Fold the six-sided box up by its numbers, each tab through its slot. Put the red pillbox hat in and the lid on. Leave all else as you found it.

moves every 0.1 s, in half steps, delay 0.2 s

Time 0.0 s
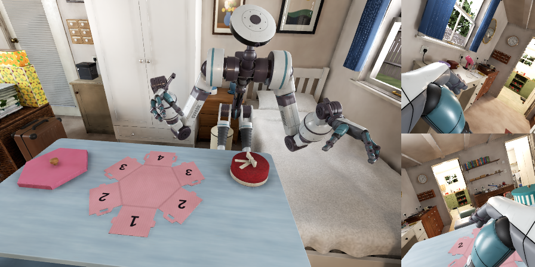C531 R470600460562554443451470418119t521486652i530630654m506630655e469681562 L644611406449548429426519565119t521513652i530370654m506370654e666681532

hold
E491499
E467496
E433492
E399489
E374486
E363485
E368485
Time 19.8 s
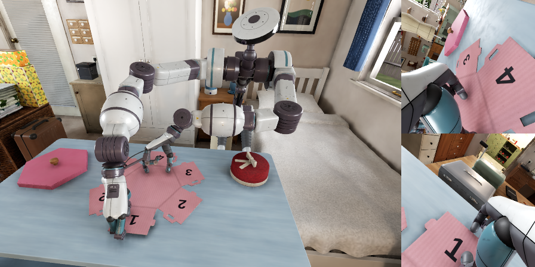C531 R443646353500600503511503401026t524528633i524594637m508555593e431565488 L456649421502588453600502509046t517488652i521397653m508446593e595594446

R499454545492490499500i502489496 Lt502496500
R495460554491480502500i502488496 Lt502495500
R492474559493470504500i502487497e448508569
R489486559491464505500i502489498 Li501500500
R485498557491462505500i501491499 Lt503496501
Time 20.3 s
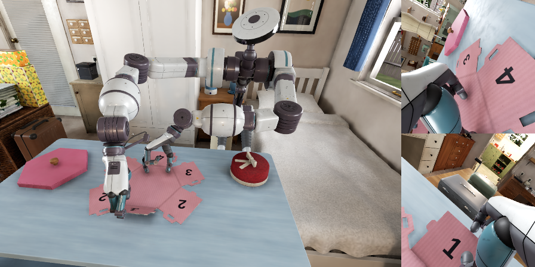C531 R443632362499600493519494402024t524528633i525590634m508555593e420559503 L456649421502588453600503509045t516487651i521396653m508446593e595595446

R484504555493464504500 Lt504496501
R484498550493464504500i500497501 Li501501500
R488488544493464504500i499501502
R489500543497464505500i499502502
R489516540501464507500i499504501 Lt504494501
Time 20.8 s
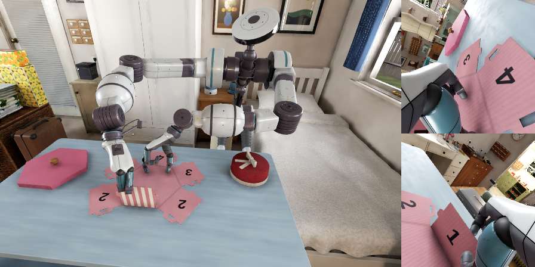C531 R440628376497599484549487414019t524528633i526581633m508555593e411564517 L456649421502588453600503509045t515487652i521397653m508446593e595595445

R488530536503466510500i499504501
R487538532503466510500i499504501e498500504 Lt504494500
R488542529503464510500
R488540523502462512500i500502500e503498495 Li501501500
R490548522500462513500e504502492 Li500501500
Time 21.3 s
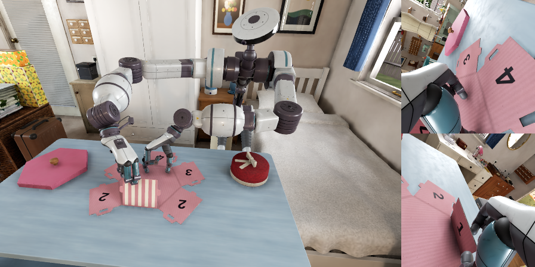C531 R437633386494598482573492432023t524528633i525587636m508555593e409566521 L456649421502588453600503509044t515486652i521396653m508446593e595594446

R489546517499464511500
R489544515498464510500i500501500
R491542511496466508500e505508488
R494542508497472505500e505504488
R495534507498482501500i500500499e504504492
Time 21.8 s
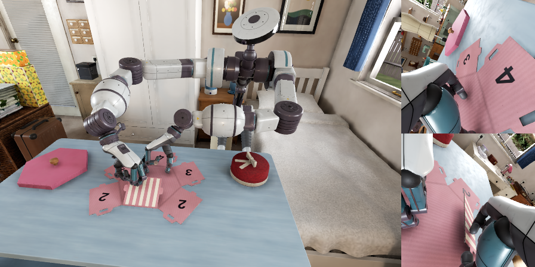C531 R435643391491597478591499459024t524528633i525589635m508555593e410568519 L456649421501588453600503509044t514485651i521396653m508446593e595595446

R495528504500492500500
R496518501 Li501502501
R499512498i500499500
hold
hold
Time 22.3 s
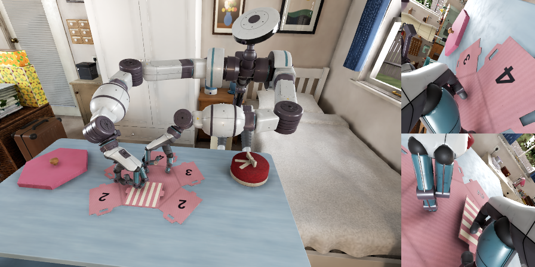C531 R434649393492597475595500470024t524528633i525589634m508555593e410569518 L456649421501588453600503509044t514485651i521397653m508446593e596595446

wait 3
R497508497i499500501
R496510495 Li501501500
hold
hold
R495494488
R496480483 Lt505494501
R495464475 Li502502500
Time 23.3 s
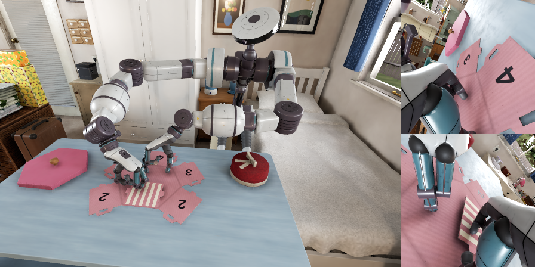C531 R434648393492597475595500470023t524528633i525588635m508555593e410569517 L456649421501588453600504509044t514485651i521397653m508446593e596595446

R495456473
R495452465
R495454460
R496458454i500500499
R495464450
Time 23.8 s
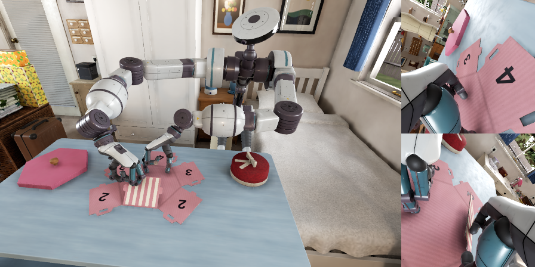C531 R434637386492597475595500470023t524528633i525589636m508555593e413565512 L456649421501588453600503509044t515485652i522397653m508446593e595595446

R494472445
R492480441 Lt504495500i500502499
R492492441
R494500443 Li500502500
R495494450
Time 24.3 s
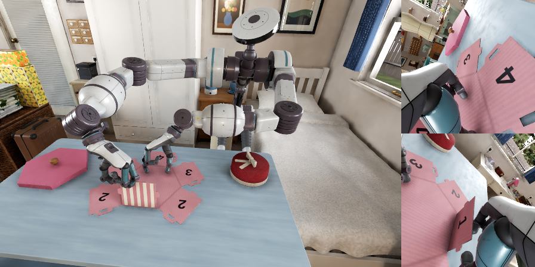C531 R432629373493597475595500470023t524528633i525589635m508555593e422564499 L456649421502588453600503509043t514485652i521397652m508446593e595595446

R488482458 Li501502501
R459486469496496498500
R428500479493494498500
R408522496492492496500
R407530510492492496500
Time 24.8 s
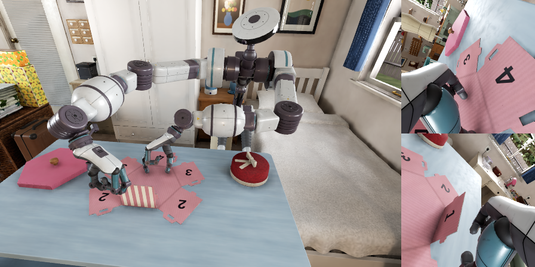C531 R425626364494596473596498472023t524528633i525589635m508555593e431566487 L456649421501588453600503509043t514485651i521397653m508446593e595595446

R410546526493494495500
R421564545493494495500 Li501501500
R437578558495494497500
R455572558496494498500
R478552542496496498500
